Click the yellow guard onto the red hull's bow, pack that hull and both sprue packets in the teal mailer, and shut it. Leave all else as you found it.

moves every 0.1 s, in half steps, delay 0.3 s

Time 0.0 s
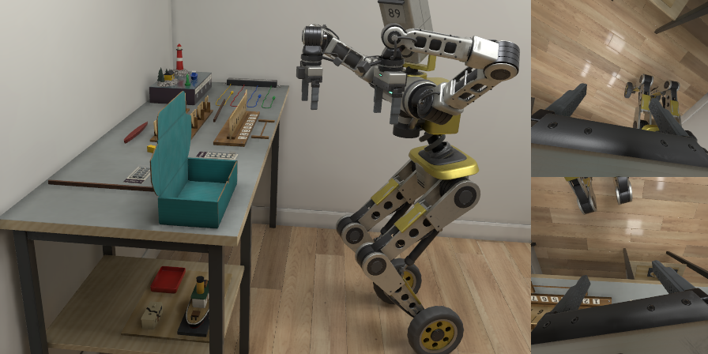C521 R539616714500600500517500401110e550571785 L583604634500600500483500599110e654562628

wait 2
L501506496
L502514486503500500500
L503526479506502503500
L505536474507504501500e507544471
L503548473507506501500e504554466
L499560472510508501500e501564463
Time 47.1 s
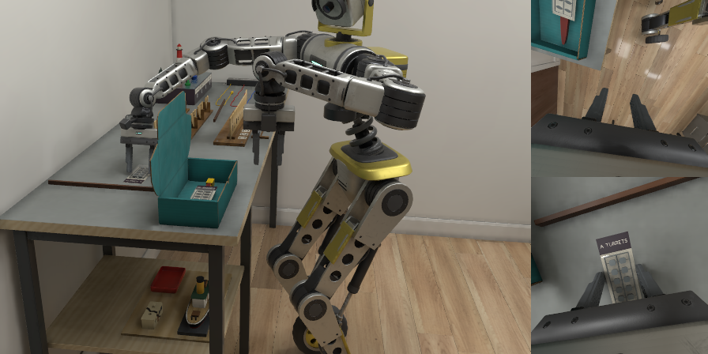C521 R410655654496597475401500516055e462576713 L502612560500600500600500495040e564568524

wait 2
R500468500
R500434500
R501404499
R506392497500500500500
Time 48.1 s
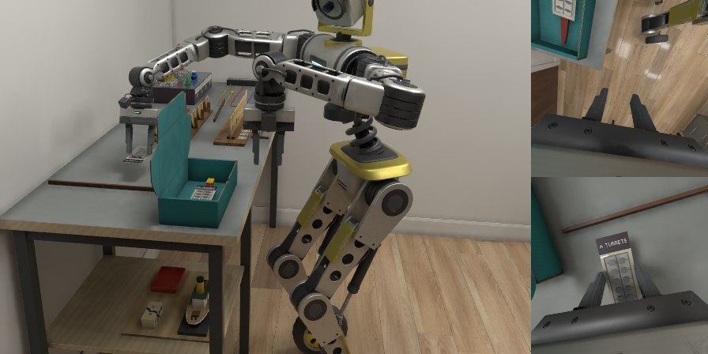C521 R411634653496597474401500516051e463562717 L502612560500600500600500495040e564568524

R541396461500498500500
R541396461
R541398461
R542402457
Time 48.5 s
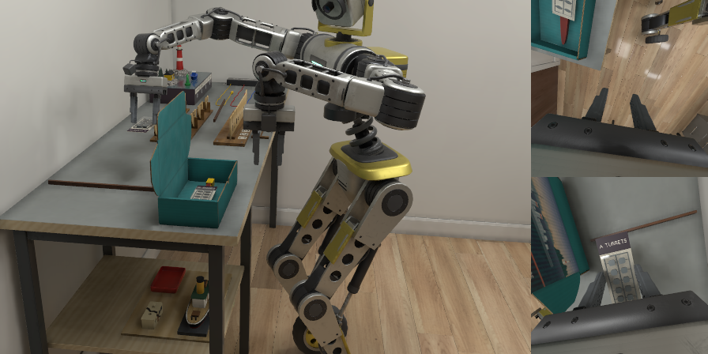C521 R419610646496597474401500516051e466549716 L502612560500600500600500495040e564568524

R547414454
R557432446
R565456438500498500500e515464463
R573474429e515468457
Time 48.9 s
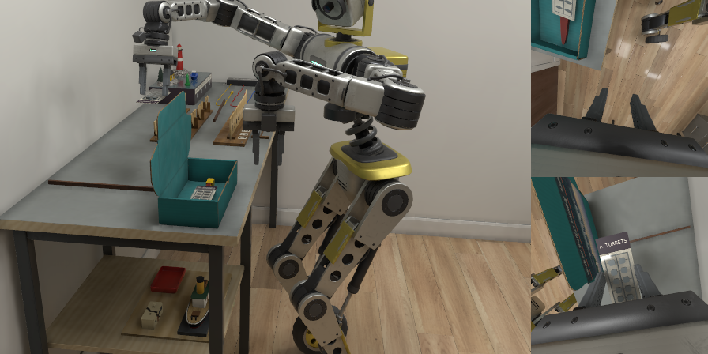C521 R428588637496597475401499515051e469539711 L502612560500600500600500495040e564568524

R579488423e515476451
R583500421e513482447
R576514429499498499500e511488450
R564530439
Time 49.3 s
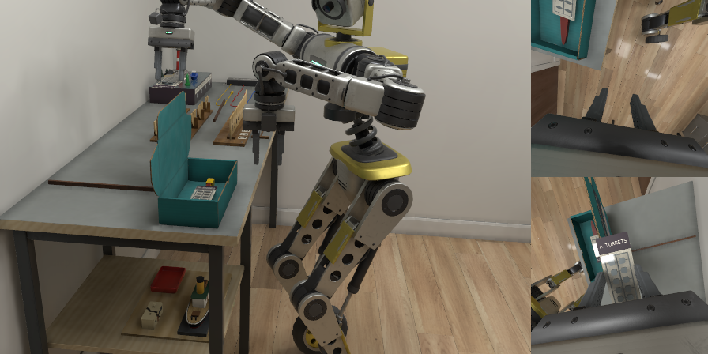C521 R443579623496597475401499515051e472532702 L502612560500600500600500495040e564568524

R545554457
R528578472
R513598485
R504612496500498500500
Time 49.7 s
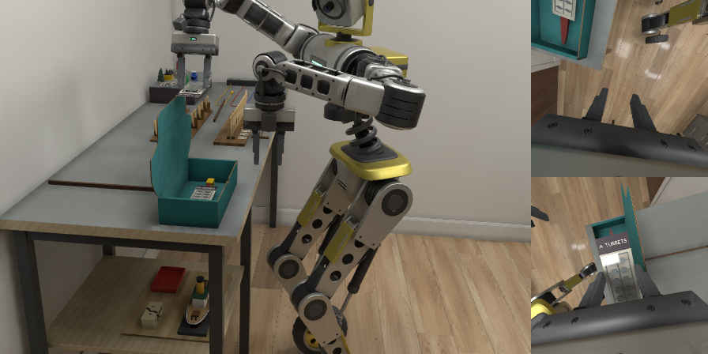C521 R458584608496597474401500514051e474531693 L502612560500600500600500495040e564568524

R500618500
R500618500e484544485
R500618500e486546482
R500608500e488548481
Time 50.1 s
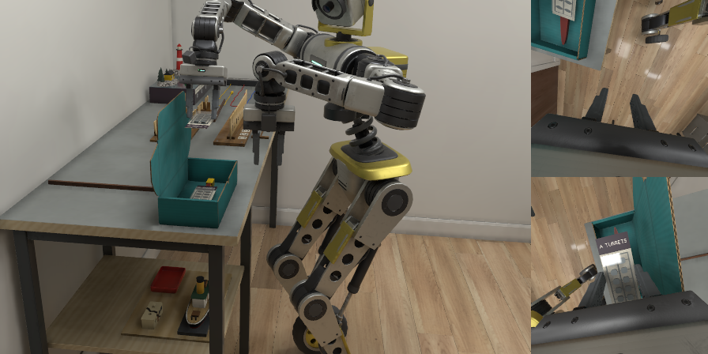C521 R461606606497597474401500513051e470540690 L502612560500600500600500495040e564568524

R500566500
R499522501
hold
hold
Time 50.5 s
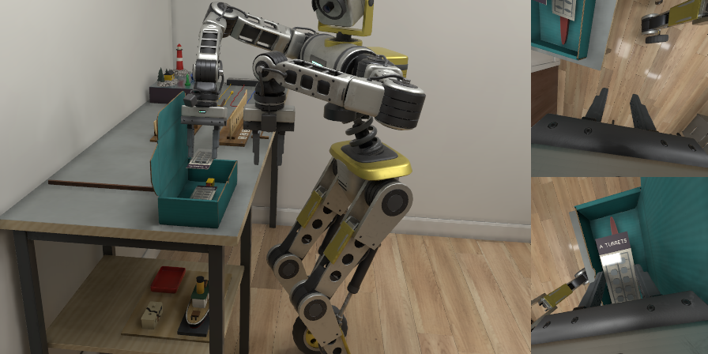C521 R461630606497597475401500513051e467549686 L502612559500600500600500495040e564568524

R500498500
hold
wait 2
R501524499
R501550499
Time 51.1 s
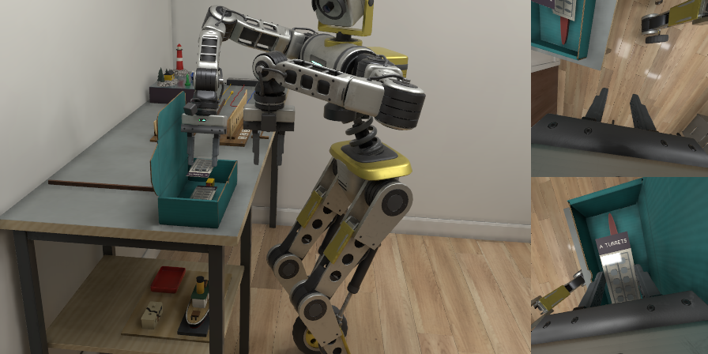C521 R461631606496597474401500513051e467550686 L502612560500600500600500495040e564568524

R501564499
R500560500
R500548500
R500532500
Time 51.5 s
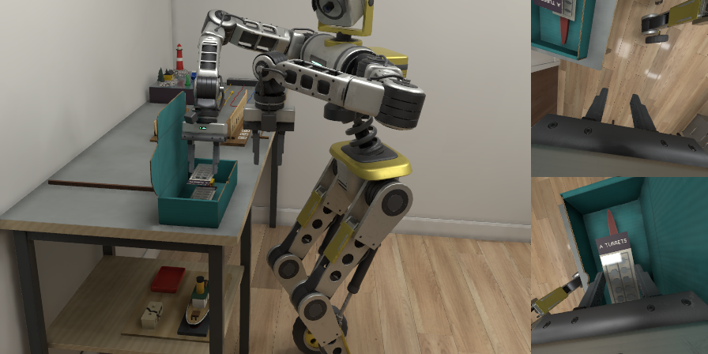C521 R461638605497597474401500513051e467552685 L502612560500600500600500495040e564568524

R500516500
R500504500500500500511
R500502500
R500504500
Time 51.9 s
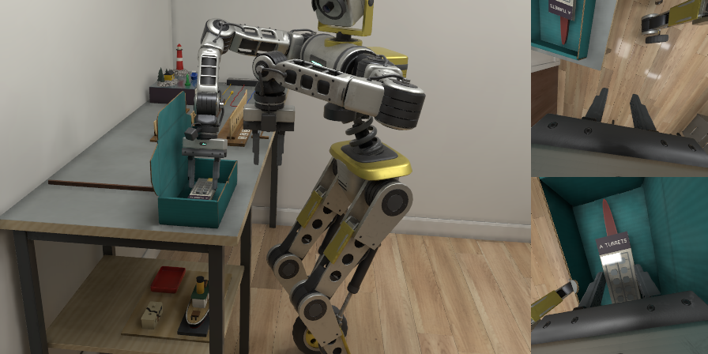C521 R461647605497597474401500513051e466558682 L502612560500600500600500495040e564568524

hold
hold
hold
hold
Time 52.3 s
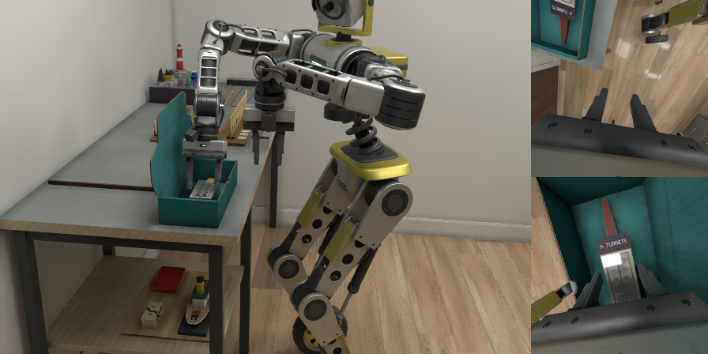C521 R461648605497597474401500513062e466559682 L502612560500600500600500495040e564568524

hold
R500456500 L463472502500502500500
R500412500 L426444500503502500500
R499392501503500500500 L410438504503504500500
R501392501504500498496e513440515 L408448503503504500497
R501388501507500498500 L404462501503504500500
R500386503508500500497 L401476502503504500500
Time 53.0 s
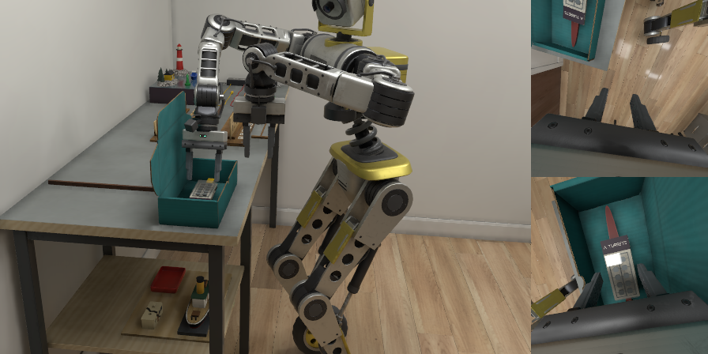C521 R461636606496597474401500513062e467551686 L492604560500600501600500494040e551565525

R500386503510500498500 L395490502e417482541
R500386503510500498500 L393500502503502503500
R499390504510500498500 L391508501503504503500
R499396510510500498495 L394516500503504500500
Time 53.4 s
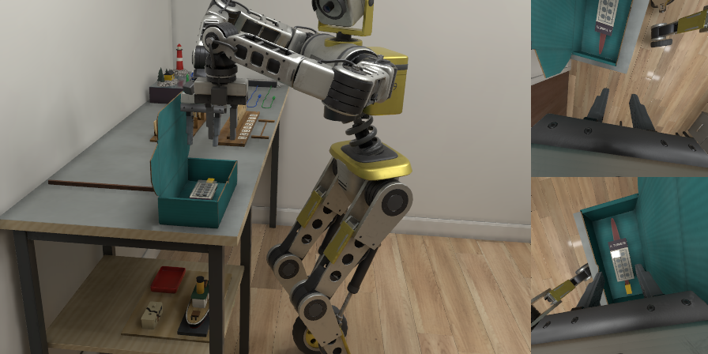C521 R461611606497598480401500513055e471539687 L471597560501600504600499491037e532561533

R494418524508500500500 L400522500503504500500
R489440539507500498497 L407522501
R481460559507500498500 L434518502
R475476583508500500497 L470510500
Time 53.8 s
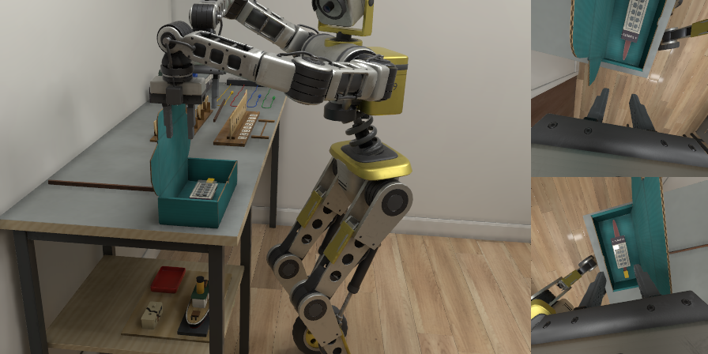C521 R461590607498599486401500513050e475533686 L450598561502600506599499489037e518560542

R472488602510500498500e496488575
R468496609510500498500e499492581
R468504609510500498500
R469510605510500498495
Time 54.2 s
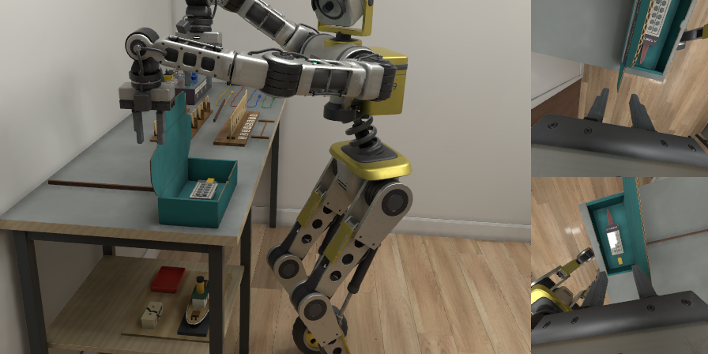C521 R457580623499600492401500513044e475528699 L437602561502600507599499488037e507561555

R476528586511500499500
R484554562511500499497
R490582534510500498500
R495602514510500498500e481530497
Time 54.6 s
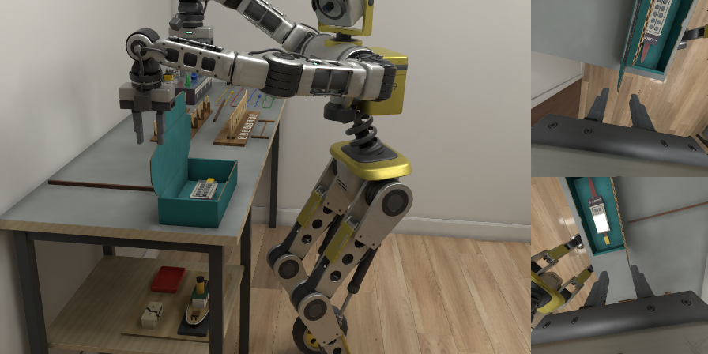C521 R450581646500600499401500513039e475530715 L437602561501600507599500488037e507561555

R499584504
R500538500
R500506500501500501500 L500500500
hold
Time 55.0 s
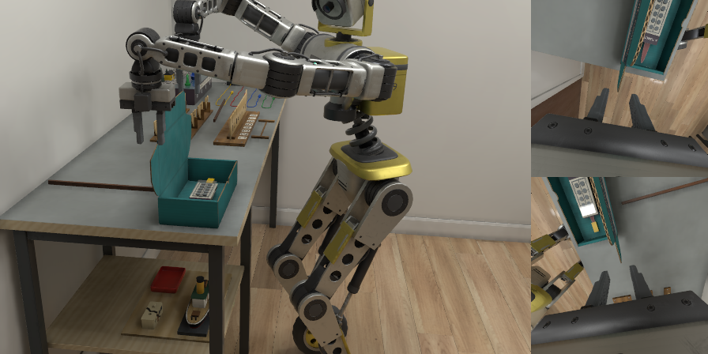C521 R448597653501600506401500513036e472535717 L437602561501600507599500488037e507561555

R501498499500500500500
hold
hold
R500504500500500500497 L500504500500500500496
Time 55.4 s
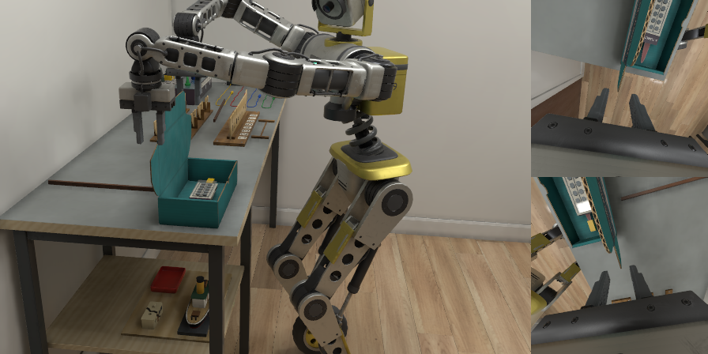C521 R448602653501600507401500513036e471536716 L437602561501600507599500488037e507561555

R500526500 L500526500
R500552500500500500496 L500550500500502500497
R500564503 L499562501e507526490
R500558503500500500469 L500560503500500500470e505522491
R500536503 L502536504
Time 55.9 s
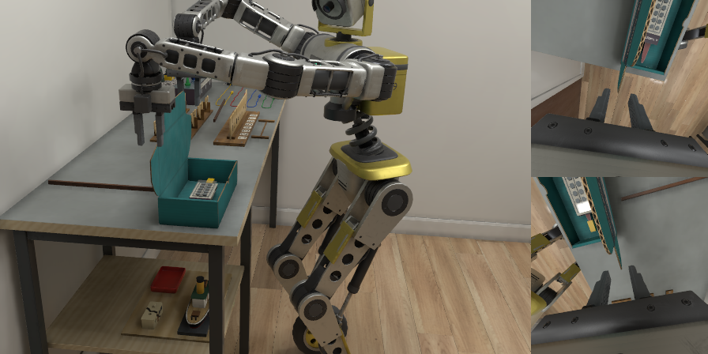C521 R449605653501600507401500513030e470538716 L437605561501600506599500488030e507564554

L501512501
hold
R501514501499506499500 L501512501501496499500
R510514498499530499500 L511512502501472499500
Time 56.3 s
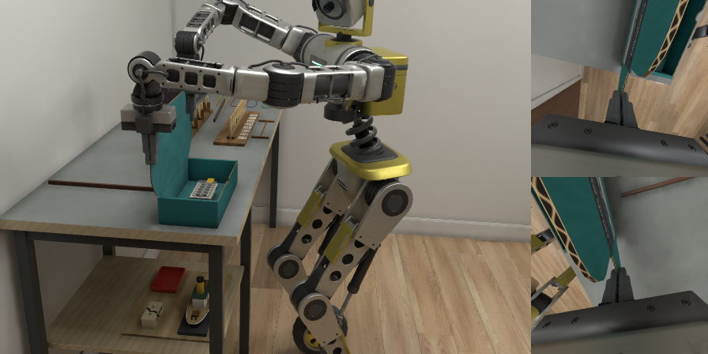C521 R449614653500600507401499513001e468541716 L437614561500600507599501487002e508566552

R521514495499554499500 L523512502500444497500
R526514489499568499500e504486490 L529512504500430497500
R528514485500574497500e505482486 L529512510500426497500
R525514482500576497500 L528512514500424497500
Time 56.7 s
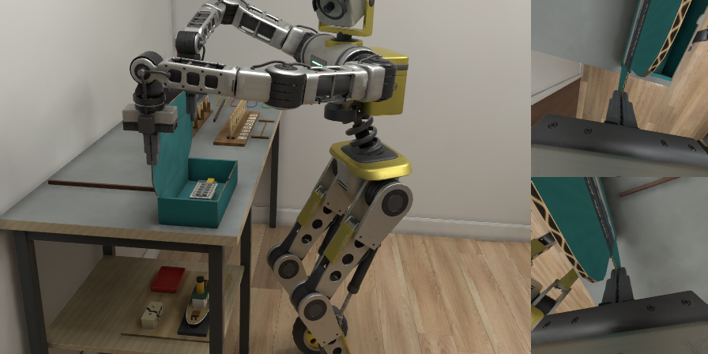C521 R450614653501600507402499522001e469541716 L438614561499600507600501496002e509566551

R523514478500576497500 L525512517500424497500
R521514474500576500500 L524512522501426499500
R520514472500574500500 L524512524503426500500e522500482
R519514471499572501500 L522514526503426503500
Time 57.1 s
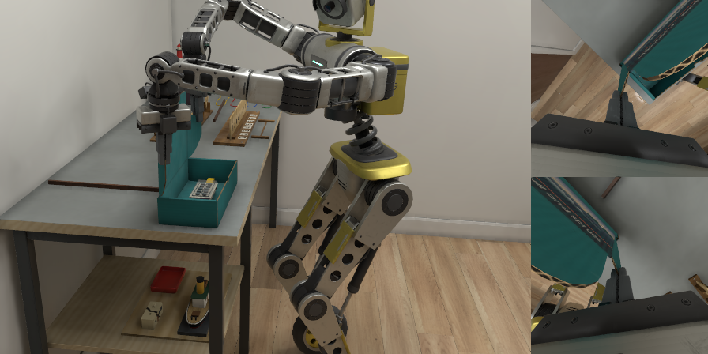C521 R455614649504600505432499573001e470536713 L445614563495600506584502554002e517567542

R517516470499570504500 L521514525504430504500
R519520471498564511500 L521518525508436510500
R520522472497556519500e525466455 L522522520509442517500
R523528478497544524500e534458445 L525526514511454524500
